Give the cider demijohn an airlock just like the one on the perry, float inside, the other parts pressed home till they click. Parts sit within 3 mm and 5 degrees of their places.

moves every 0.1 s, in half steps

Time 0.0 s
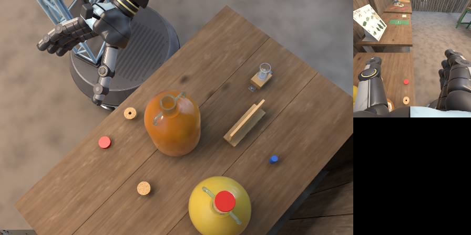C571 R428662337432539438433501574152t500408676i530590678m500590678r470590678e417544419

hold
R500496500
R500484500e500484500
R500466500e500466500
R500452500e500454504
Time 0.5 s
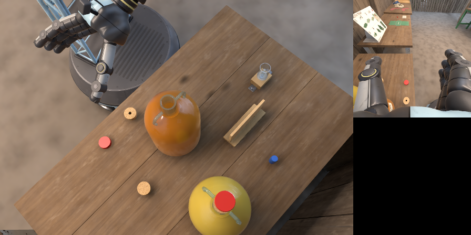C571 R428657337432539438433501574152t500408676i530590678m500590678r470590678e417540420

R500448500e500452511
R499450502e499454508
R500456500e499456502
R500458500e501458498
R500458500e501458498
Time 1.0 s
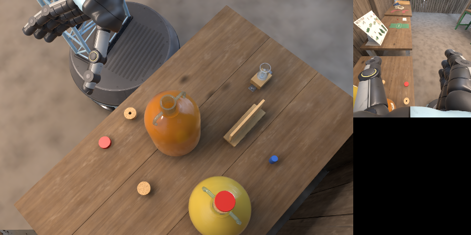C571 R428645337432539438433501574152t500408676i530590678m500590678r470590678e417528421

R500458500e501458498
R500460500e500460496
R500468500e499462487
R500484500e500476485
hold
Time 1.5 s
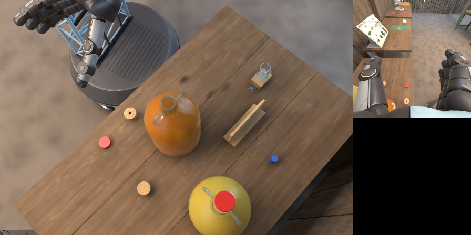C571 R428637337432540438433501574152t500408676i530590678m500590678r470590678e417519419

R500500500
hold
hold
hold
R500500500i500504498r500504498
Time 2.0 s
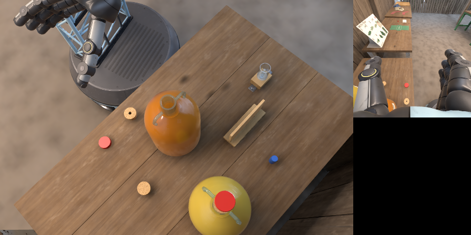C571 R428637337432539438433501574152t500408676i530590678m500590678r470590678e417519419

Ri500515493r500515493
Ri500524487r500524487
Ri500528483r500528483
Ri500521485r500521485
hold
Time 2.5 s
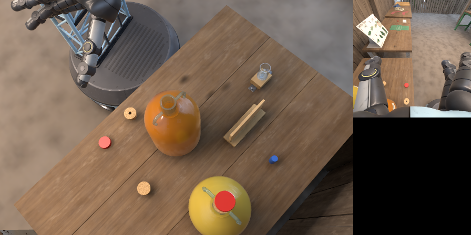C571 R428637337432539438433501574152t500407676i530621660m500590678r470621660e417519419

Ri500505495r500505495
hold
Rt500501500m500499500
R504506502t500504500m500496500
R507514505t500508500m500492500
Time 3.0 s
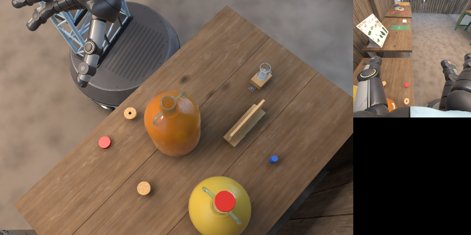C571 R429638337432539438433501574152t500410676i530624657m500587679r470624657e417519419

R511526505t500510500m500490500
R513536505500498500500t500511500m500490500
R513548505502496501500t500509499m500490499
R515558506504494502500t500507499m500490499
R515568506504490502500t500506499m500490499e509538435
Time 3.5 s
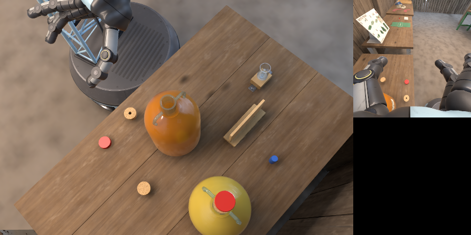C571 R432650338434540437431500572123t500424676i530624657m500570678r470624657e420525408

R515572506504488502500t500506500m500490500e508542432
R508574507504486500500t500507500m500489500
R506574507506484500500t500508500m500488500
R503574508506484500500t500509500m500488500
R503576508506484500500t500509500m500488500e510550439
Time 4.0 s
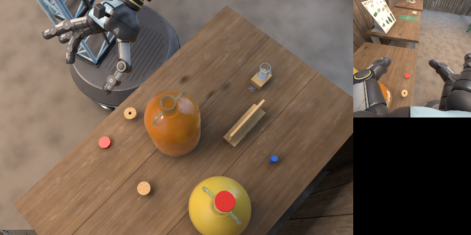C571 R434670340442542430422496562097t500434676i530624657m500554678r470624657e423536392

R503574508506484502500t500509500m500488500e508554438
R501574509506484502500t500509500m500489500e509556441
R501572509506482500500t500509500m500495500e507554447
R501572509509478499500t500509500m500496500e503552451
R499574508508478501500t500509500e502554449
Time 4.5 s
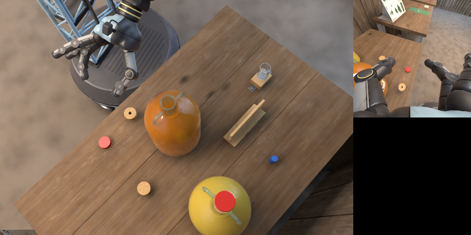C571 R435689342454546424413491548073t500446676i530624657m500543678r470624657e425550376

R501574509508478501500t500510500e502562449
R503574508506478500500t500501500m500497500
R503574508507478499500t500509499i500498502m500484497r500498502
R503574508507478499500t500502500i500501500m500501500r500501500
R506574507507478499500t500505500m500504501
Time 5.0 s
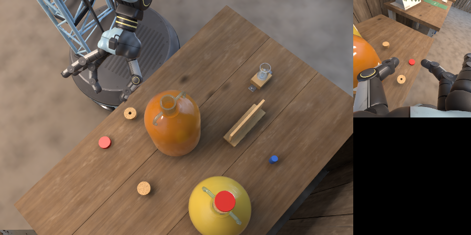C571 R436709343469550419405488529058t500454676i530625657m500535677r470625657e427568363

R508570507507478499500i500501500r500501500e496568462
R510566508507476499500
R508562507508476497500
R508556507506476496500
R505550509507476494500
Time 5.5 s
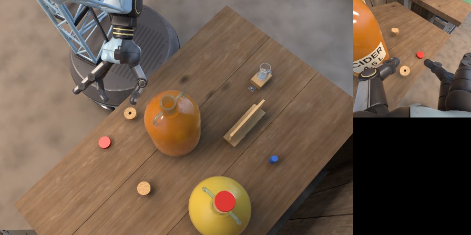C571 R439726345487555418401489508062t500456676i530623658m500541678r470623658e426584355

R503546510507474494500
R501542509507474494500
R501542507507476494500
R500538504507478494500
R498534504507480494500
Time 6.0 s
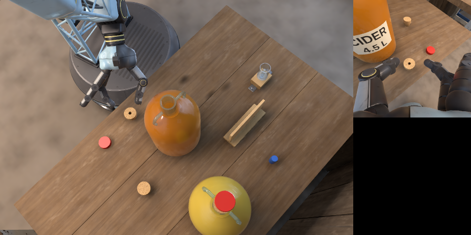C571 R440737347507560420401494486062t500456676i530623658m500541678r470623658e421593351

R497526501505484493500
R498518499504488495500
R501510498
hold
hold
hold
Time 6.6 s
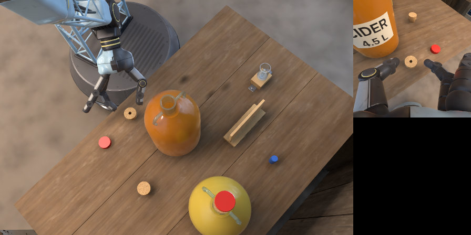C571 R440741346514562423402497479062t500456676i530623658m500541678r470623658e418595350

R500508494t500503500m500497500
R503518488m500496499
R504528484t500511498i500499501m500484496r500499501
R505532487t500502500i500501498m500498500r500501498
R504532491t500507499i500500499m500492499r500500499
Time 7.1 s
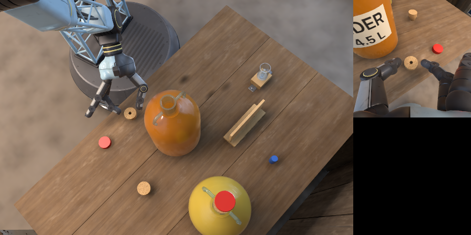C571 R441746344514562423402497480046t500462675i530622659m500532676r470622659e418600349

R501530492t500498501i500503497m500506502r500503497
R500524494i500503497r500503497
R502518496i500503497r500503497
Ri500503497r500503497
Ri500503497r500503497
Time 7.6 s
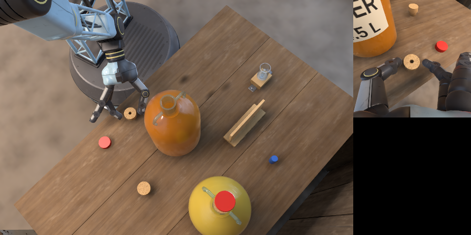C571 R441751342514562423402497480052t500461676i530619662m500537678r470619662e418605347

Ri500506495r500503497
R500500500
Rt500502500m500498500r500507494
Rt500506500i500503497m500495500
Rt500509500m500491500
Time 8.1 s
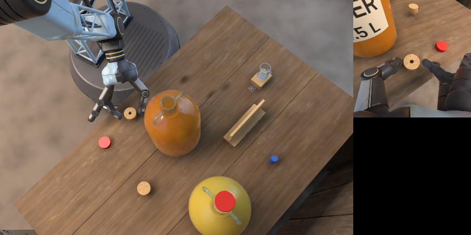C571 R441751342514562423402497480050t500462676i530624658m500536678r470622660e418605347

Rt500511500m500489500
Rt500511500m500489500
Rt500508498i500501499m500488497r500499501
Rt500518493i500499501m500471488r500496504
Rt500528487i500495504m500456477r500492507
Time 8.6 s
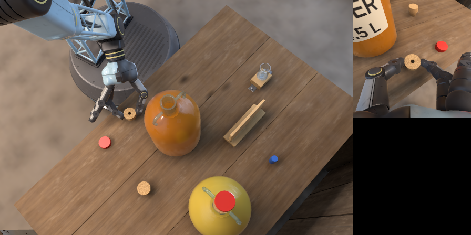C571 R441751342514562423402497480035t500470676i530621661m500528678r470624658e418605347

R500498500t500529487i500492506r500491507
R500484500t500531487i500491506m500456478r500492507
R500468500i500492506r500492506
R500446496i500492505r500492505
R497428490i500492505r500492505e479414526
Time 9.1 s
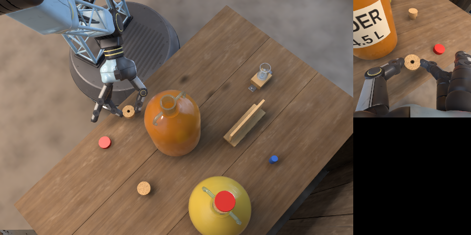C571 R441745342514562423402497480033t500471675i530610669m500527677r470611668e418598349

R497412481503498499500i500496503r500494504e437394539
R495404474504498500500i500495503r500493504e397386551
R496400468504498500500i500497502e383384564
R499400465506496500500i500502499r500497502e386388577
R501398466507496499500r500497501e395392587
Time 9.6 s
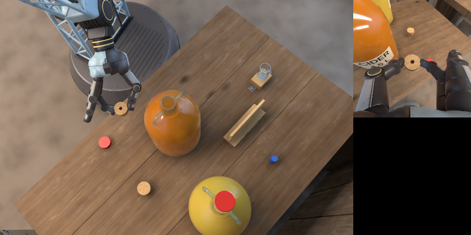C571 R440721335514565425402496479033t500471675i530599676m500527677r470601674e395569363

R503394467505496498500e406398593
R510396471505496498500e425410594
R519400480503496499500r500497501e467412590
R529402486501496498500r500496502
R544404492498496499500
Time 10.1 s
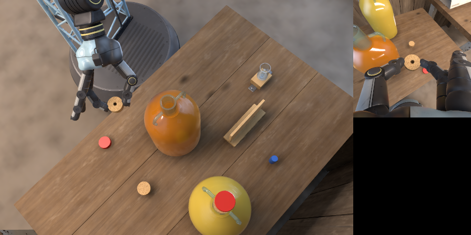C571 R444694329516567428403498476033t500471675i530606672m500527677r470597675e383544387

R555406497496498498500
R571414501494498498500
R584426500494498500500
R594446497
R596466494496498500500e559492503
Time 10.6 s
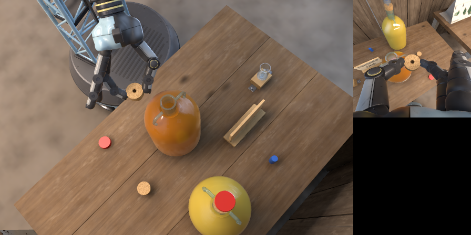C571 R463674329518564425403497475033t500471675i530606672m500527677r470595676e401528403

R584486489494498500500e545510475
R564502485e534522464
R547510487497500501500e525522465
R529512492
R512506496498500499500
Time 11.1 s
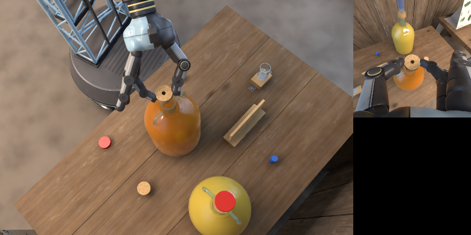C571 R479673326518562424403496474033t500471675i530606672m500527677r470595676e410532396

R503502499
hold
hold
R500508500
R502514501
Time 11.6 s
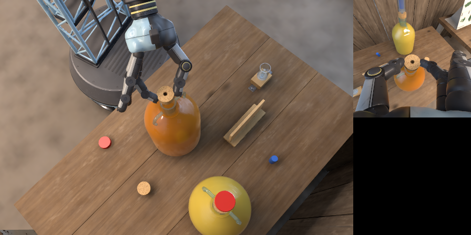C571 R479674326518561423403497474033t500471675i530606672m500527677r470595676e410533395

R502520501502500501500
R500522500
R499522502
R500522500
R499524502
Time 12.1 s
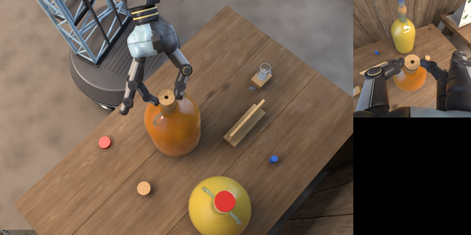C571 R480680326518562424403496474033t500471675i530606672m500527677r470595676e410537390

R500522500
R500522500
R500526500
R500522500
R499522502
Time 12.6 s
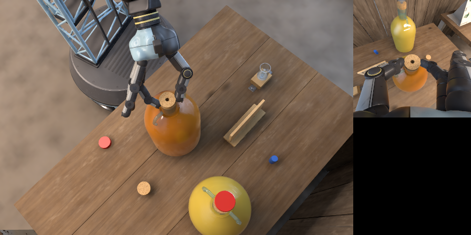C571 R480684326518561423403496474033t500471675i530606672m500528677r470595676e411541385

R500518500
R498516499
R498512499
R498504499
R500500500
